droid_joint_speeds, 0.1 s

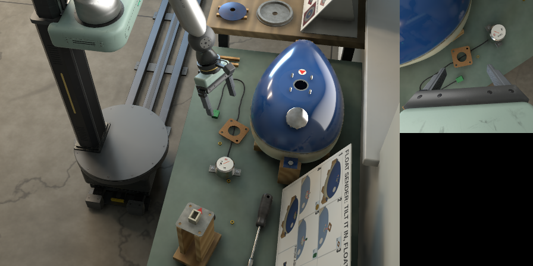R joints 35 38 9 118 -63 9 61, 492 -255 131, 28 -21 -94, -50 -87 4, 96. Torso joints 584. Camera 680 -1315 1399, -14 59 -80, 98 19 -4

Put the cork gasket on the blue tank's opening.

[-0.85, 0.47, -1.02, -0.22, -0.10, -0.85, 0.17, 0.13, -0.001]
